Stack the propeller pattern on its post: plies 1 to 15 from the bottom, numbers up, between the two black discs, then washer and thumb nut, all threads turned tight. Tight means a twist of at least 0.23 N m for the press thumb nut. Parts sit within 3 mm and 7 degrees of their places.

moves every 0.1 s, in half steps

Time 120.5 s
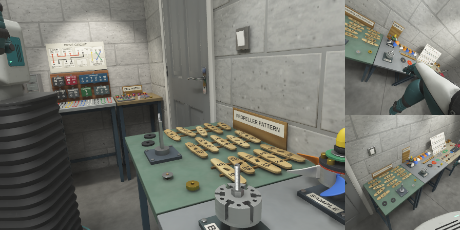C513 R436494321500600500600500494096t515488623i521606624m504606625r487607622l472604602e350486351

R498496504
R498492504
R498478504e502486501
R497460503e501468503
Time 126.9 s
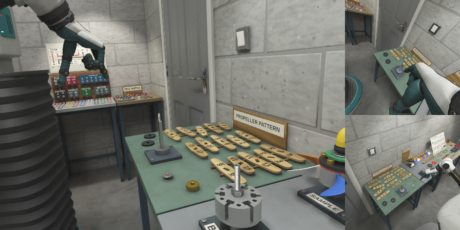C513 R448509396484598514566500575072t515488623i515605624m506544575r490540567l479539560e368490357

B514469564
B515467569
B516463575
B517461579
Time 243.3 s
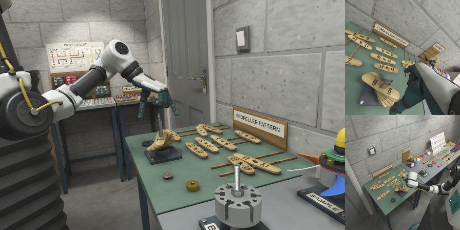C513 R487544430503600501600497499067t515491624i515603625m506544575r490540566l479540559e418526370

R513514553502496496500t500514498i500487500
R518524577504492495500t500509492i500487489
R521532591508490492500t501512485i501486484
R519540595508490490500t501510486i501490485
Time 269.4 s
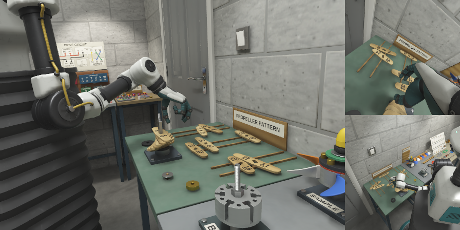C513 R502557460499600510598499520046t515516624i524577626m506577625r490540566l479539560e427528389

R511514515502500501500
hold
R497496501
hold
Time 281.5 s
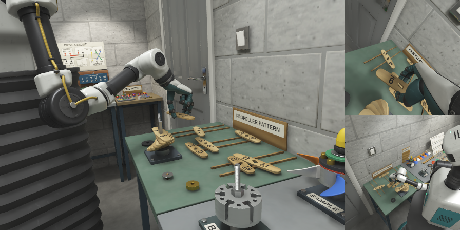C513 R505551457500600500584500555032t515522624i524570625m506570625r490543556l478542551e429527389

B493501460
B496501479
hold
hold
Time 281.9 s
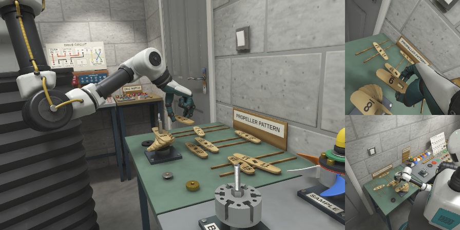C513 R505551443500600501589499546032t515522624i524570625m506570625r490543556l478542551e424527384

hold
hold
hold
R490480498
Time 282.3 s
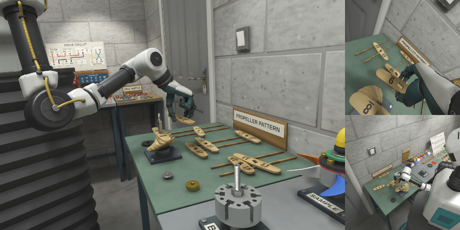C513 R505551444500600500589500546032t515522624i524570625m506570625r490543556l478542551e424527384

R481464494
R464444487
R450438484501500498500
R439446481
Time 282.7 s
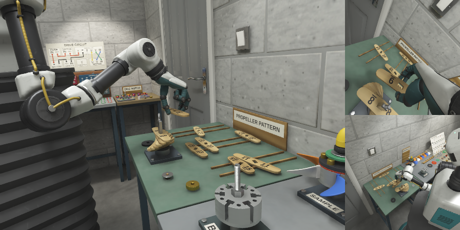C513 R499542441501600501589499546032t515522624i524570625m506570625r490543556l478542551e422527382

R433468479
R440494483502498501500
R454510490
R476514496
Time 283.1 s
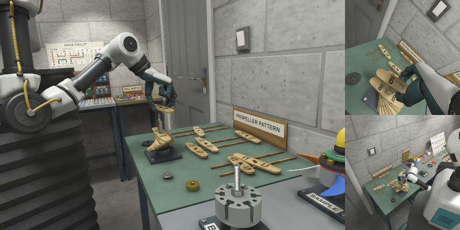C513 R488540437501600502588498547032t515522624i524570625m506570625r490543556l478542551e411527380

hold
R499500502
hold
hold
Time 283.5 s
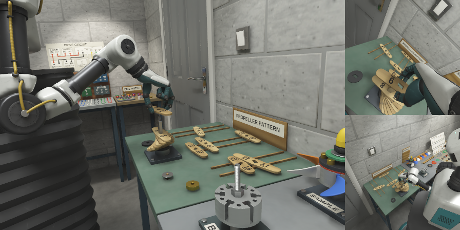C513 R487541437501600502588498547032t515522624i524570625m506570625r490543556l478542551e410527379

R498504504501500498500
R498512506
R498516504501500498500
R498516504
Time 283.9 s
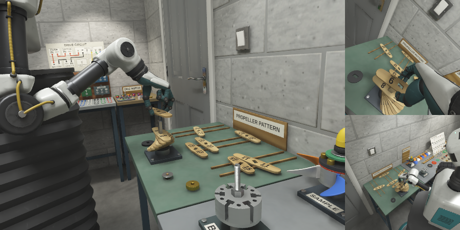C513 R487542437502600503588497547032t515522624i524570625m506570625r490543556l478542551e408527379

R499522502
R499532502
R499530502
R499524502t502516497
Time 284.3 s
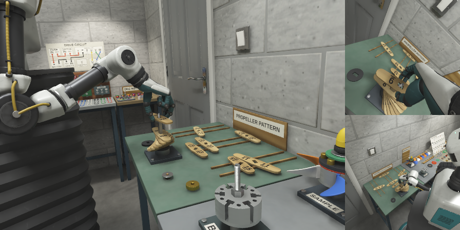C513 R487547437502600503588497547032t515522624i524570625m506570625r490543556l478542551e405526378

R498518504
R500520504
R499528502
R499534502
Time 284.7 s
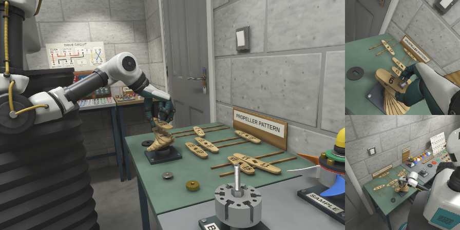C513 R487552437502600503588497547032t515522624i524570625m506570625r490543556l478542551e404526378

R499538502
R499536502
R499524502
R499514502t501513497i499493498m500494498
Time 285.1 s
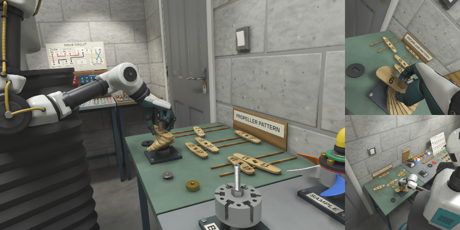C513 R487560437502600503588497547032t515522624i524570625m506570625r490543556l478542551e402526378

Rt500504499i500498499m500498499
R499498502t500499500i500501500m500501500
Rt500497500i500503500m500503500
Rt500495500i500505500m500505500
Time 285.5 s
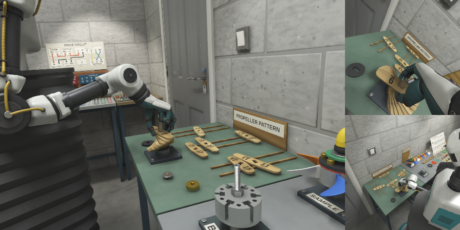C513 R487560437502600503588497547035t515521624i524571625m506571625r490543556l478542551e402526377

Rt500494500i500507500m500507500r500498504l500499504
Rt500497500i500505500m500505500r500499503l500499503
Ri500502500m500502500r500498507l501498506
R503486499t500502500i500498500m500498500r500499504l500500503
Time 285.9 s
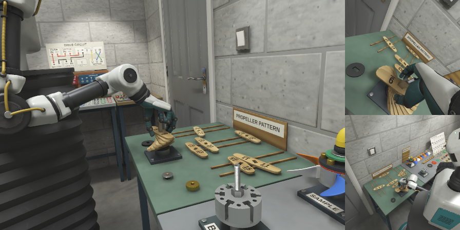C513 R487560437502600503588497547047t515516624i524578625m506578625r490542560l478540554e402526377

R509466489r500500504l500500503
R531458483t500502500r500500502l500500502
R562466481500504500500r500500502
R591488495499508502500r500500502
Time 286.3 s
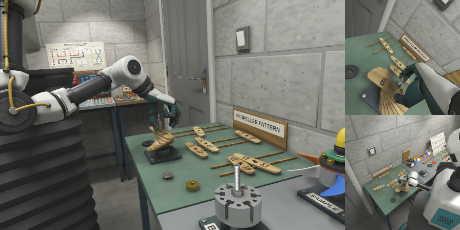C513 R493554434502600503588497546043t515518624i524576625m506575625r490541564l478540558e412524370

R603514517497510501500r500500502l501500501
R603536543497510501500r500499501
R595550559497510501500r500499501
R586562564497510501500l500499501
